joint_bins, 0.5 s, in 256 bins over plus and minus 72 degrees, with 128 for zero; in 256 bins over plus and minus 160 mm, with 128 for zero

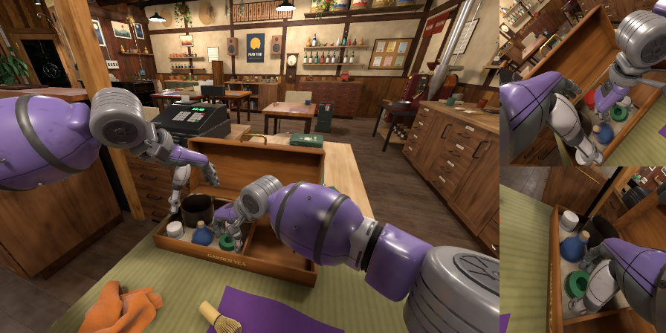R joints 110 -12 -91 62 79 -49 1, 489 277 41, 0 0 -100, 28 96 0, 57, tips 15 10 124, 24 83 126, 6 82 125, -10 41 63. L joints 135 89 -87 127 79 -72 35, 447 327 203, 0 0 -100, -100 9 0, 96, tips 15 15 122, 21 -109 123, 4 -109 124, -13 -109 120. Torso joints 359. Base. Head 29 28. Camera 187 44 467, 78 43 -46, 48 -88 0

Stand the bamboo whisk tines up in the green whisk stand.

138 143 132 153 123 119 150 154 128 128 128 128 128 128 128 128 128 128 128 129 128 128 128 128 128 128 128 255 128 128 128 128 128 128 128 128 128 128 128 128 128 128 128 128 128 128
